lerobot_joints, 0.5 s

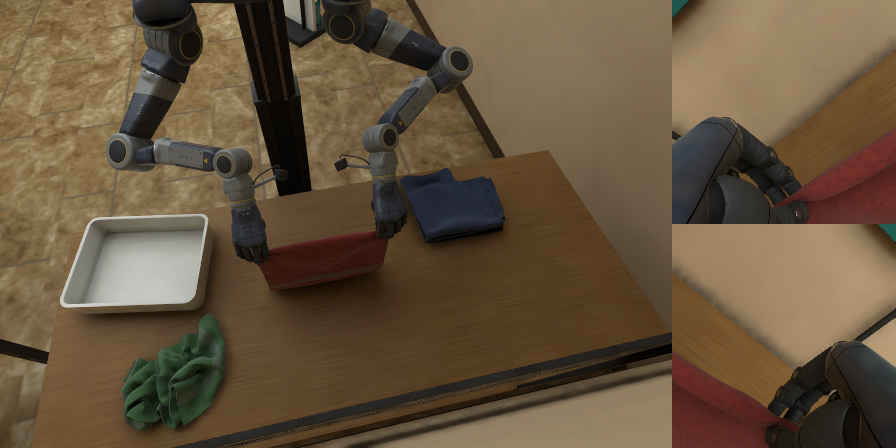R joints 43 52 -91 105 11 -72 60, 530 -102 266, 20 0 -98, 98 5 20, 4, tips 15 39 123, 21 59 126, 4 57 125, -13 51 122, -27 52 109. L joints 62 66 -103 107 22 -56 61, 530 206 266, 20 0 -98, -98 5 -20, 4, tips 19 -36 124, 21 -56 126, 4 -55 126, -13 -48 122, -28 -50 110. Torso joints 758. Base. Camera 951 10 1079, -50 9 -86, 20 98 -1
{"right_j1.pos": 42.9, "right_j2.pos": 51.5, "right_j3.pos": -90.9, "right_j4.pos": 104.7, "right_j5.pos": 11.0, "right_j6.pos": -72.1, "right_j7.pos": 59.6, "right_grip.pos": 5, "right_thumb_x.pos": 15.3, "right_thumb_y.pos": 38.8, "right_thumb_z.pos": 123.4, "right_index_x.pos": 21.2, "right_index_y.pos": 59.2, "right_index_z.pos": 126.3, "right_middle_x.pos": 3.9, "right_middle_y.pos": 57.2, "right_middle_z.pos": 125.3, "right_ring_x.pos": -12.6, "right_ring_y.pos": 50.6, "right_ring_z.pos": 122.1, "right_little_x.pos": -27.4, "right_little_y.pos": 52.3, "right_little_z.pos": 109.2, "left_j1.pos": 62.0, "left_j2.pos": 66.4, "left_j3.pos": -103.1, "left_j4.pos": 107.2, "left_j5.pos": 22.1, "left_j6.pos": -55.8, "left_j7.pos": 61.0, "left_grip.pos": 4, "left_thumb_x.pos": 19.4, "left_thumb_y.pos": -36.4, "left_thumb_z.pos": 124.2, "left_index_x.pos": 21.0, "left_index_y.pos": -55.9, "left_index_z.pos": 126.4, "left_middle_x.pos": 4.2, "left_middle_y.pos": -55.0, "left_middle_z.pos": 125.9, "left_ring_x.pos": -12.5, "left_ring_y.pos": -48.0, "left_ring_z.pos": 122.0, "left_little_x.pos": -28.0, "left_little_y.pos": -49.9, "left_little_z.pos": 109.7, "t1.pos": 758.5, "forward.pos": 0.0, "left.pos": 0.0, "turn_left.pos": 0.0}

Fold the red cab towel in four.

{"right_j1.pos": 40.3, "right_j2.pos": 54.9, "right_j3.pos": -85.6, "right_j4.pos": 104.7, "right_j5.pos": 15.1, "right_j6.pos": -74.4, "right_j7.pos": 57.6, "right_grip.pos": 0, "right_thumb_x.pos": 17.4, "right_thumb_y.pos": 58.5, "right_thumb_z.pos": 115.4, "right_index_x.pos": 20.1, "right_index_y.pos": 43.0, "right_index_z.pos": 120.2, "right_middle_x.pos": 4.6, "right_middle_y.pos": 50.7, "right_middle_z.pos": 122.4, "right_ring_x.pos": -12.5, "right_ring_y.pos": 50.1, "right_ring_z.pos": 121.9, "right_little_x.pos": -27.4, "right_little_y.pos": 52.2, "right_little_z.pos": 109.2, "left_j1.pos": 59.7, "left_j2.pos": 70.4, "left_j3.pos": -98.2, "left_j4.pos": 106.9, "left_j5.pos": 28.5, "left_j6.pos": -57.2, "left_j7.pos": 58.5, "left_grip.pos": 1, "left_thumb_x.pos": 18.4, "left_thumb_y.pos": -60.4, "left_thumb_z.pos": 115.2, "left_index_x.pos": 20.1, "left_index_y.pos": -38.9, "left_index_z.pos": 120.4, "left_middle_x.pos": 4.6, "left_middle_y.pos": -47.8, "left_middle_z.pos": 122.6, "left_ring_x.pos": -12.5, "left_ring_y.pos": -47.2, "left_ring_z.pos": 121.9, "left_little_x.pos": -27.0, "left_little_y.pos": -48.9, "left_little_z.pos": 109.7, "t1.pos": 758.5, "forward.pos": -0.1, "left.pos": -0.1, "turn_left.pos": 0.0}
